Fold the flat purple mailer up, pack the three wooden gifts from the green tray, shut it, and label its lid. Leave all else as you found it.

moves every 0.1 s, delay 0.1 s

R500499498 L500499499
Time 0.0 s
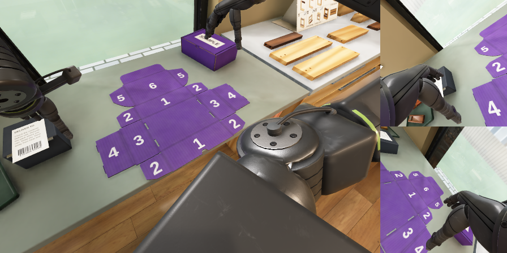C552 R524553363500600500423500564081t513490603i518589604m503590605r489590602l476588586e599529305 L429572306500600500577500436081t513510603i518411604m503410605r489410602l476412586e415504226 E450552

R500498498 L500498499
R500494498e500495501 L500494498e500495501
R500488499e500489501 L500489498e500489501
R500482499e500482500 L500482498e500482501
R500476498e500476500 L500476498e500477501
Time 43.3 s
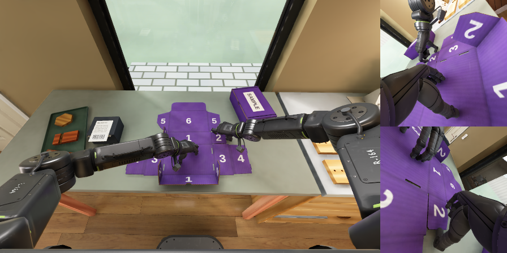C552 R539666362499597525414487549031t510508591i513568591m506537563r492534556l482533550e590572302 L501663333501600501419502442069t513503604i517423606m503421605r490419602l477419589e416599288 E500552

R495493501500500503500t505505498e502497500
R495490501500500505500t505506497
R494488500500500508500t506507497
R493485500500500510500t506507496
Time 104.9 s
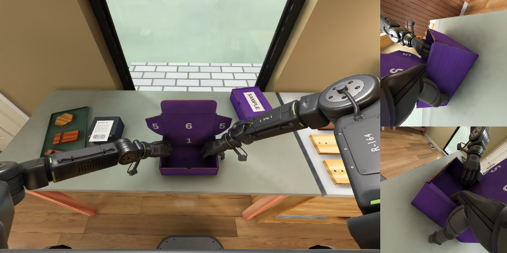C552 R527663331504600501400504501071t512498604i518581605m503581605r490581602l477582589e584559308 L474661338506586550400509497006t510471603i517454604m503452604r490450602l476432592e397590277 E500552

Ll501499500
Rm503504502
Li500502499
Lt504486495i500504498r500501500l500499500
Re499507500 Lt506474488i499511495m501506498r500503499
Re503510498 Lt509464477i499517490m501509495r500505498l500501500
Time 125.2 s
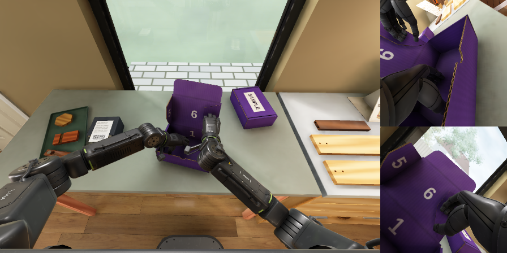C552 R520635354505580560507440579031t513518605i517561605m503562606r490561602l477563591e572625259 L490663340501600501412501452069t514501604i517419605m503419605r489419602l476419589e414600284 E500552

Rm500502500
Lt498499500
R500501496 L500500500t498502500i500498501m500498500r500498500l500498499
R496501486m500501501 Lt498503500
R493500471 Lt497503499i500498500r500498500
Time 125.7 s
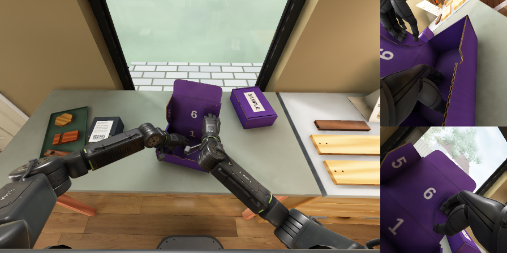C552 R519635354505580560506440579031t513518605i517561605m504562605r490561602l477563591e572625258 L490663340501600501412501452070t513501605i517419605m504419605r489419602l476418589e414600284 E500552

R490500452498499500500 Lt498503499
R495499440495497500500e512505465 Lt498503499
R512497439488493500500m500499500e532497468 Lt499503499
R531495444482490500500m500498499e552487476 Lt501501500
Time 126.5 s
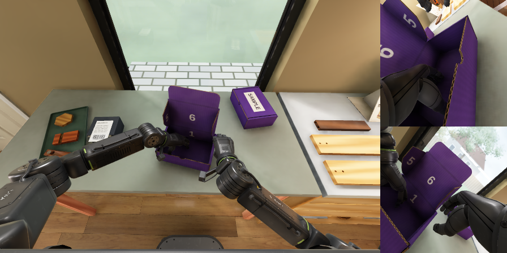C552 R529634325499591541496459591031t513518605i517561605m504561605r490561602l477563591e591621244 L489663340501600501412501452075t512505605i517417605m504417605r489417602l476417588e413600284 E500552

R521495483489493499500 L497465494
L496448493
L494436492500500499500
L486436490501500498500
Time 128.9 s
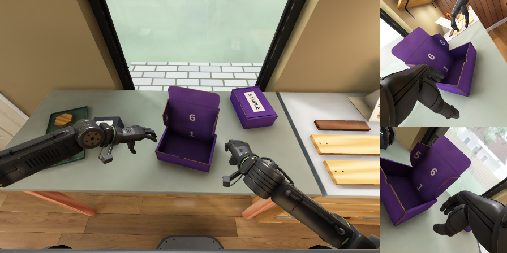C552 R538632318497596526486474596031t513518605i517561605m504561605r490561602l477563591e604613243 L459635330515599509416517448075t512504604i517417605m504417605r489417602l476417588e384580262 E500552

B499513493
B498525487
R496499498 B497536482
B496545477
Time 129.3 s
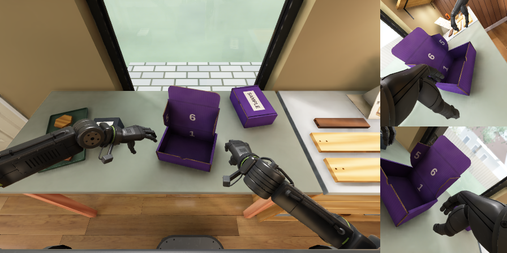C552 R537632318496597526486474596031t513518605i517561605m504561605r490561602l477563591e602612242 L459634330514599509416517448075t512504604i517417605m504417605r489417602l476417588e381580262 E500552

B496552473
B496557470
B496559469
B496559470
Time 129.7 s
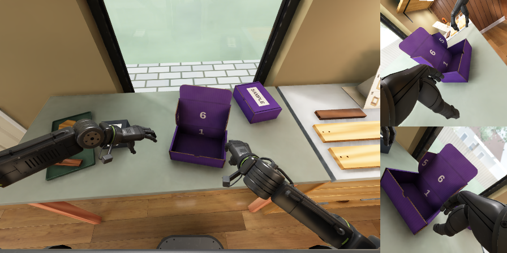C552 R538632318497596526486474595031t513518605i517561605m504561605r490561602l477563591e604613243 L459635330515599509416517448075t512504604i517417605m504417605r489417602l476417588e384580262 E500552

B496556471
B496551474
B497543478
B497533483
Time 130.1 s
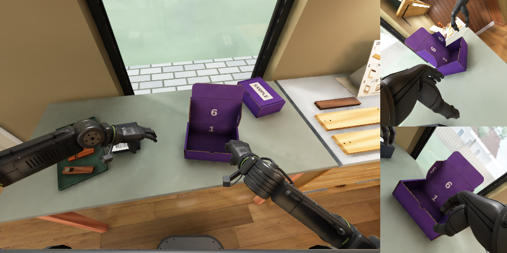C552 R538632318497597526486474596031t513518605i517561605m504561605r490561602l477563591e605612243 L460635330515598509416517448075t512504604i517417605m504417605r489417602l476417588e385580262 E500552

B498523488
B499511494
hold
hold
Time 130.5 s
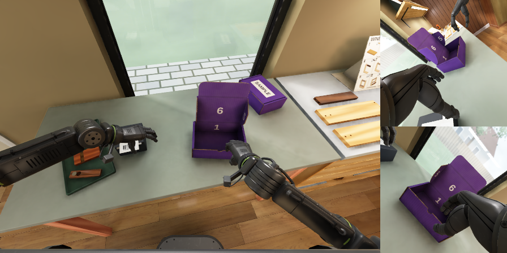C552 R539632318497597526486474596031t513518605i517561605m504561605r490561602l477563591e606612242 L460635330515598509416517448075t512504604i517417605m504417605r489417602l476417588e385580263 E500552

R510497500501500500500 L489499503499496501500t500503500i500497500m500496500r500496500l500498499 B500500500
R517492502503499500500 L471499508499491501500t500506499i500494499m500493500r500493500l500495498
R529487504505499501500 L448499514498484501500r500495500
R541484505506498501500 L433498519497478501500r500497500
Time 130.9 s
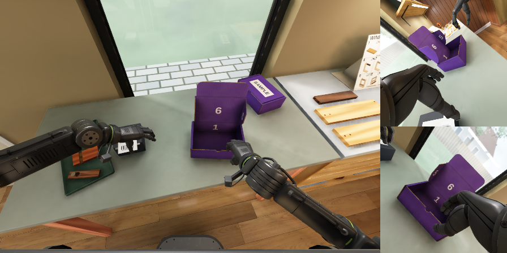C552 R539631318496596527486473595031t513518605i517561605m504561605r490561602l477563591e605611242 L456635331514599509418516445081t512507604i517413605m503414605r489413602l476414587e382579261 E500552

R550482506507498502500 L423497523496475502500
R553480507508497502500 L419497525496473503500
R554480507508497502500e542431484 L417497526496473503500
R554479508508497501500e537426486 L415497526496472503500
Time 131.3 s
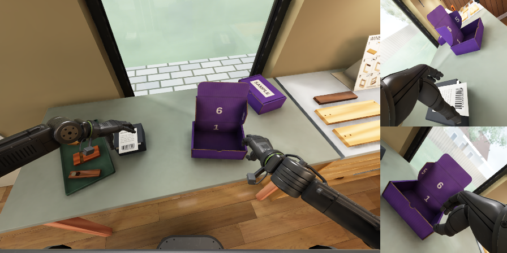C552 R554626321494594534485466593031t513518605i517561605m504561605r490561602l477563591e619596237 L434634338510599508434513426081t512510603i517411604m503410605r489410602l477414587e379573256 E500552

R553479508508497501500e529427486 L414497526496472503500
R549479508508497501500e519442482 L414497526496472503500
R541482506507497501500e509464480 L414499525496472503500
R533486505506498501500e503483480 L415502525496472504500
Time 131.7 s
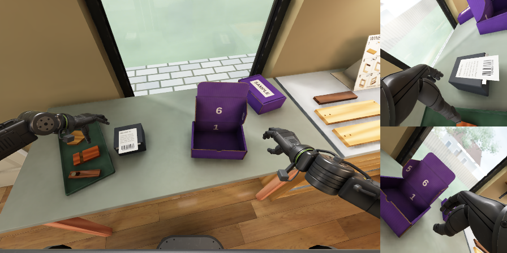C552 R571620324491591541483458589031t513518605i517561605m504561605r490561602l477563591e630574231 L407634346506600505458507409081t512510603i517411604m503410605r489410602l477414587e378570254 E500552

R523490502 L418512525496473504500
L424524523496475503500
L438531519497479503500
L454532513498484502500
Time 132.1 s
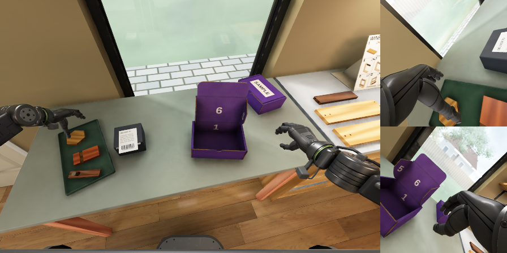C552 R579616326489588545481453587031t513518605i517561605m504561605r490561602l477563591e630569226 L381636354502600502486502401081t512510603i517411604m503410605r489410602l477414587e380573260 E500552

L472523508
L486513503500495502500
hold
hold
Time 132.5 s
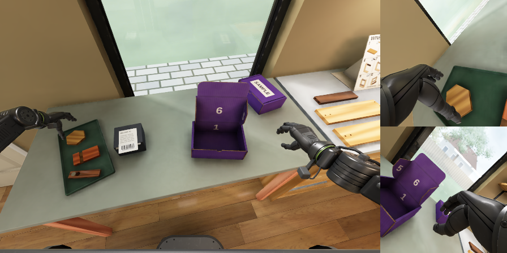C552 R580616326490588546482453586031t513518605i517561605m504561605r490561602l477563591e630569225 L369645357501600500500500400081t512510603i517411604m503410605r489410602l477414587e385578265 E500552

hold
hold
hold
hold
hold
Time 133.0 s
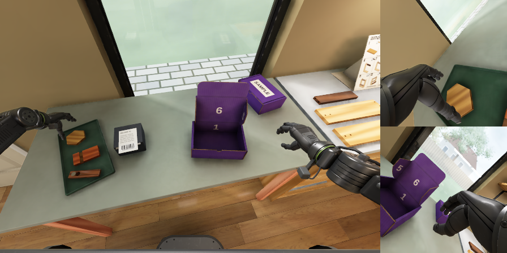C552 R580616326490588546482453586031t513518605i517561605m504561605r490561602l477563591e630569226 L368645358500600500501500400081t512510603i517411604m503410605r489410602l477414587e385579266 E500552

L500499499
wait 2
L500504500
L499510499500501500500
L498519499
L497526500500502499500
L498531500
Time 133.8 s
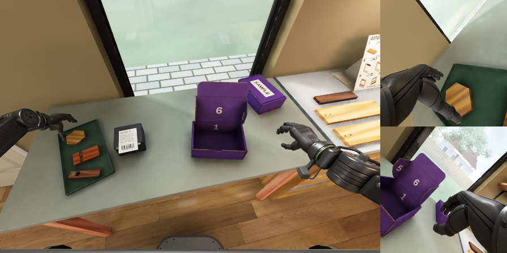C552 R580616326490588546482453586031t513518605i517561605m504561605r490561602l477563591e630569226 L368648358500600500500500400081t512510603i517411604m503410605r489410602l477414587e386580267 E500552

L499533500
L500529499
L500523499
L500514498
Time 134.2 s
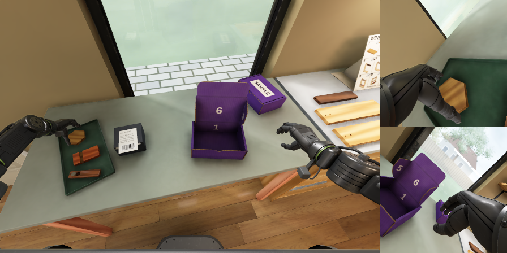C552 R580616326490588546482453586031t513518605i517561605m504561605r490561602l477563591e630569226 L368658358501600500499500400081t512510603i517411604m503410605r489410602l477414587e392586272 E500552

hold
hold
hold
hold
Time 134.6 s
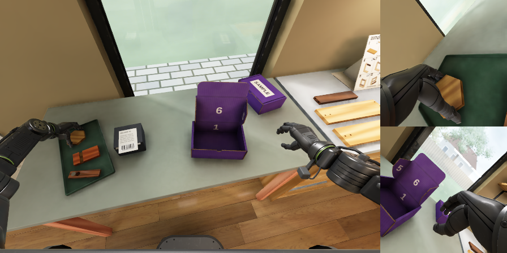C552 R580616326490588546482453586031t513518605i517561605m504561605r490561602l477563591e630569226 L367662358501600500499500400081t512510603i517411604m503410605r489410602l477414587e394588273 E500552

Lt500494501i500502501m500503500r500503500l500503502
Lt500491501i500505501m500505500r500505500l500504502
Lm500505500r500505500l500504502
Lt500494500i500505500m500505500r500505500l500503501
Lt500500501i501500500m500505500r500505500
Lt500492501i500504501m500501500r500501500l500502501
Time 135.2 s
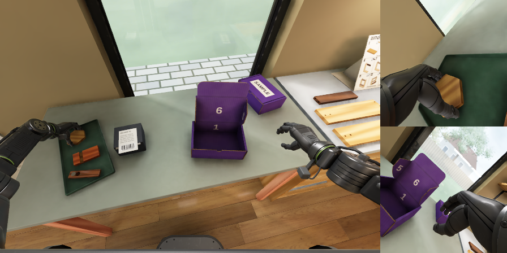C552 R580616326490588546482453586031t513518605i517561605m504561605r490561602l477563591e630569226 L367662358500600500499500400076t513503604i517415605m504415605r489415602l477418589e394588273 E500552

Lt500478501i500510502m500503500r500502500
Lt501465498i499516502m500506500r500504501
Lt501466497i500518502m500509500
Lr501506501
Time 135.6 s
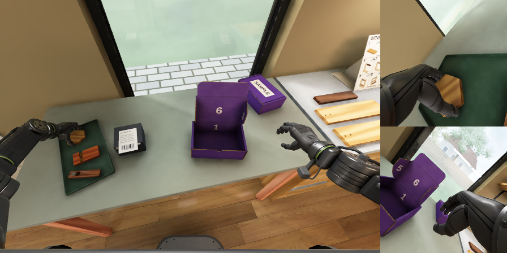C552 R580616326490588546482453586031t513518605i517561605m504561605r490561602l477563591e630569226 L367662358500600500499500400073t513501605i517416605m503415605r489416602l477420590e394588273 E500552

Li500519502
Lt500468498m500510501
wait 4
L501486499
L503470499e481480487
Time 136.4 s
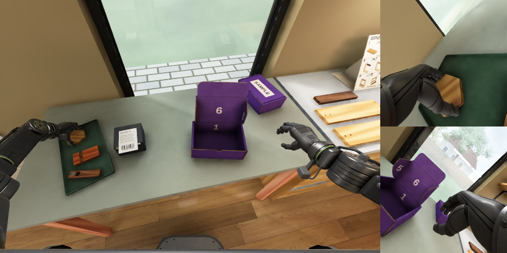C552 R580616326490588546482453586031t513518605i517561605m504561605r490561602l477563591e630569225 L367662358500600500499500400073t513501605i518416605m503416605r490416602l477420590e394588273 E500552

L509448497500502500500
L517434494500503500500
L533432490500506500500
L549439486500509500500
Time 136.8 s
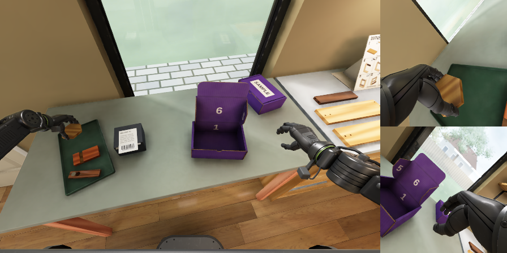C552 R580616326490588546482453586031t513518605i517561605m504561605r490561602l477563591e630569225 L370646358500600500497500400073t513501605i518416605m503416605r490416602l477420590e386580267 E500552

L566458483500512499500
L577476481500515499500
L584490479500516499500
L586496479500517499500
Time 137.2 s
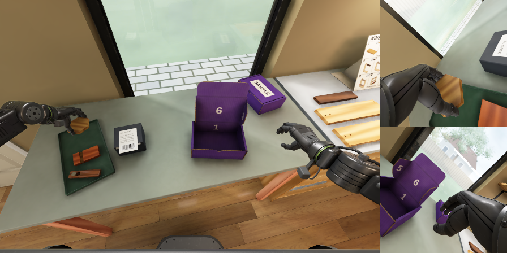C552 R580616326490588546482453586031t513518605i517561605m504561605r490561602l477563591e630569226 L390633353499600500484500401073t513501605i518416605m503416605r490416602l477420590e380571259 E500552

L588498478500517499500
L588499478499517499500t499468497m501509500
L588499478500517499500e508510514
L588499479500517499500
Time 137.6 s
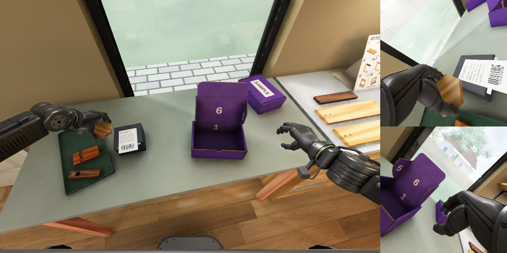C552 R580616326490588546482453586031t513518605i517561605m504561605r490561602l477563591e630569226 L417633347500600500467500406073t513501605i518416605m504416605r490416602l477420590e379572258 E500552

L587498479500517499500
L587499479500517499500
L587499479500517499500
L586498479500516500500
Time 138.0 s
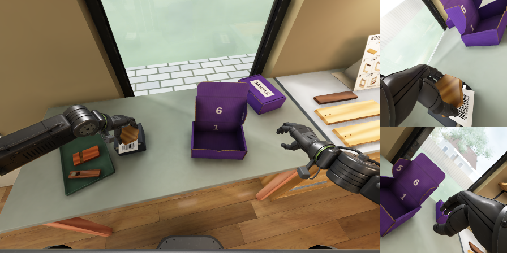C552 R580616326490588546482453586031t513518605i517561605m504561605r490561602l477563591e630569226 L445633341500600500450500413073t512501604i518416605m504416605r490416602l477420590e383577264 E500552

L586498479500516500500
L586498480500516500500
L586499482500516499500e544525538
L586499486500515499500e551523540
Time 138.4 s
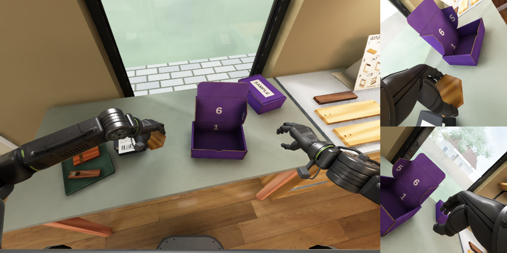C552 R580616326490588546482453586031t513518605i517561605m504561605r490561602l477563591e630569226 L472633335500600500436500424073t512501604i518416605m504416605r490416602l477420590e393586274 E500552

L587499490500513499500t501468498m500509500r500506501e558520541
L587499495500511500500
L587500501501510500500
L586503507501509499500
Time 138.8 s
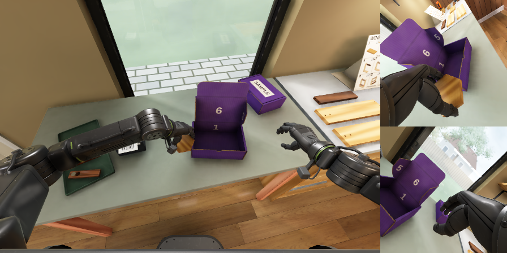C552 R580616326490588546482453586031t513518605i517561605m504561605r490561602l477563591e630569226 L499633332500600499425499433073t512501604i518416605m504416605r490416602l477420590e410593287 E500552

L580512519501507499500
R499499499 L571520530
L556523534
L540521532
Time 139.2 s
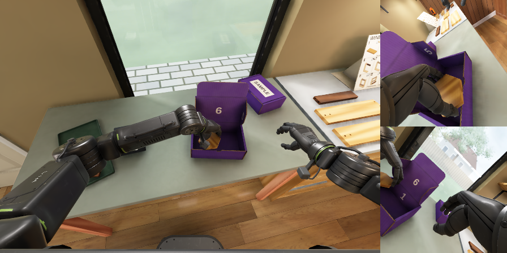C552 R579616326490588546482453586031t513518605i517561605m504561605r490561602l477563591e630569226 L524637339500600499421499439073t512501604i518416605m504416605r490416602l477420590e433596296 E500552

L523514522
hold
hold
L499500501t502468498i499518502
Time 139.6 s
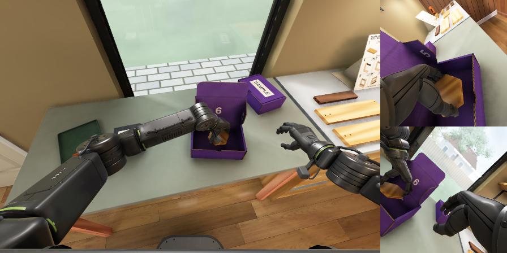C552 R579616326490588546482453586031t513518605i517561605m504561605r490561602l477563591e629569225 L532642346500600500421500439073t512501604i518416605m504416605r490416602l477420590e446596298 E500552

hold
hold
hold
hold
hold
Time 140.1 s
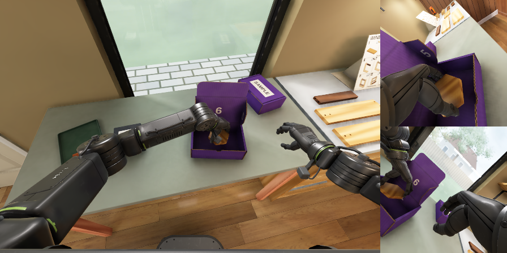C552 R579616326489588546482453586031t513518605i517561605m504561605r490561602l477563591e630569226 L533642346500600500421500439073t513501604i518416605m504416605r489416602l477420590e446596298 E500552

L498499499
hold
L498499499
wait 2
L499505500
L499512501
L500521503
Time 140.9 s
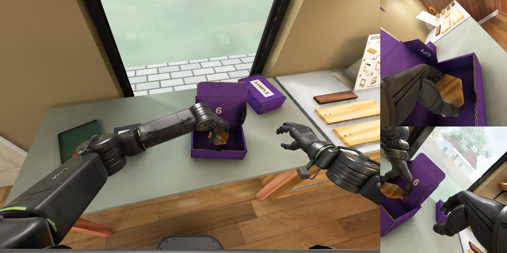C552 R579616326490588546482453586031t513518605i517561605m504561605r490561602l477563591e630569226 L532642346500600500421500439073t513501604i518416605m504416605r489416602l477420590e446596298 E500552

L500528505
L500533505
L499535505
L499534503t500468498i500518502
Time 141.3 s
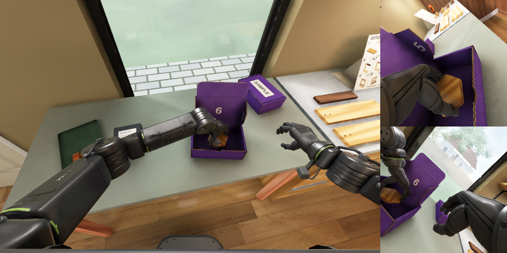C552 R579616326490588546482453586031t513518605i517561605m504561605r490561602l477563591e630569226 L533650348500600500421500439073t513501604i518416605m504416605r489416602l477420590e449598297 E500552

L499530501e512505496
L499522500
L499514499
hold
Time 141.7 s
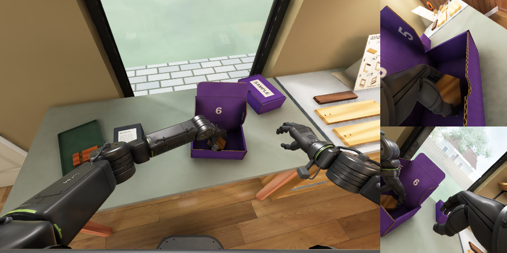C552 R579616326490588546482453586031t513518605i517561605m504561605r490561602l477563591e630569226 L533660349500600500421500439073t513501604i518416605m504416605r489416602l477420590e452600295 E500552

hold
hold
hold
L499500499
L499501499
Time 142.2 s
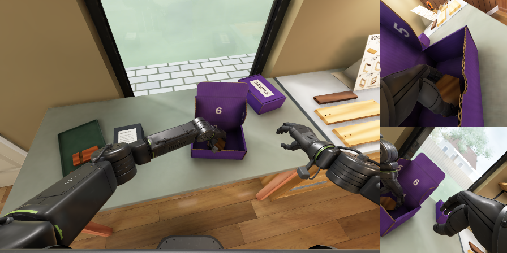C552 R579616326490588546482453586031t513518605i517561605m504561605r490561602l477563591e630569226 L533662349500600500421500439073t513501604i518416605m504416605r489416602l477420590e453601295 E500552

L499501499
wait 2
Lt499475500i500513502m500507501r500504501
Lt499492501i500504501m500502500r500501500
Lt500501500i500499500m500499500r500499500
Li500499500m500499500r500499500l500499499
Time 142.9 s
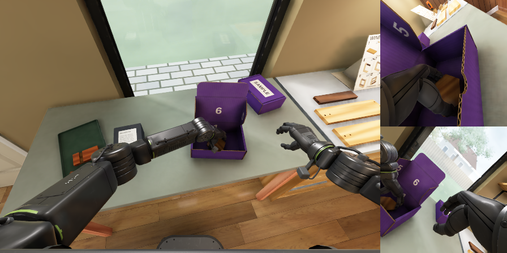C552 R579616326490588546482453586031t513518605i517561605m504561605r490561602l477563591e630569226 L533663349500600500421500439074t512502604i518416605m504416605r489416602l477420590e453601295 E500552

Lt501501500i500498500m500498500r500498500l500498499
L499500499t500501500i500498500m500497500r500497500l500497499
Lt500506499i500497499m500496500r500495500l500496498
Lt500506499l500493496
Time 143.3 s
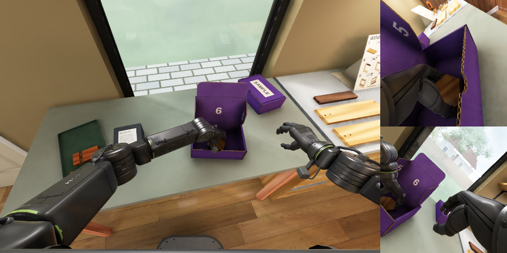C552 R579616326490588546482453586031t513518605i517561605m504561605r490561602l477563591e630569226 L533663349500600500421500439079t513505604i518413605m504413605r489413602l477418589e453601295 E500552

Lr500498500
hold
Ll499497498
hold
